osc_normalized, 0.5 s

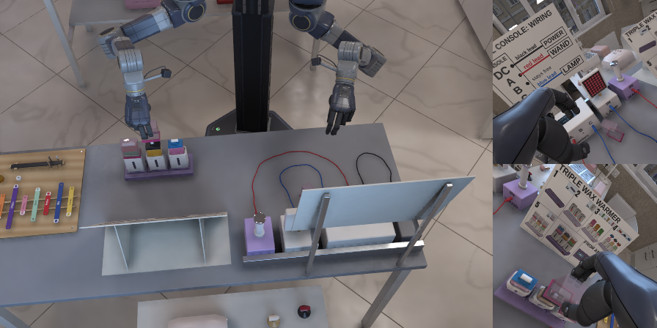R 562 -266 258, -12 -2 -99, 97 22 -12, 31, tips 15 22 124, 24 67 125, 7 68 126, -10 42 56, -22 41 51. L 493 319 275, 31 -13 -94, -95 -5 -30, 48, tips 15 -15 125, 23 -78 125, 6 -78 126, -10 -40 66, -21 -39 60. Base. Camera 1499 183 1520, -55 -8 -83, -12 99 -1

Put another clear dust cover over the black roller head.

[-0.005, -0.013, -0.037, -0.002, 0.007, -0.008, 0.67, 0.000, 0.000, 0.000, 0.000, 0.000, 0.000, 0.000, 0.000, 0.000, 0.000, 0.000, 0.000, 0.000, 0.000, 0.000, 0.002, 0.000, -0.001, 0.000, 0.000, 0.000, 0.00, 0.000, 0.000, 0.000, 0.000, 0.000, 0.000, 0.000, 0.000, 0.000, 0.000, 0.000, 0.000, 0.000, 0.000, 0.000, 0.000, 0.000, 0.000]
